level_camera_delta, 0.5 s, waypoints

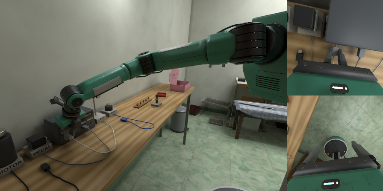R 549 107 1075, 0 100 0, 97 0 25, 110. L -331 365 549, -30 94 17, 50 0 87, 19. Base. Camera 1216, 0 30 95, 100 0 0

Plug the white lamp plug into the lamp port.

R500500500500500500500 L484498508500500501482 B500500500
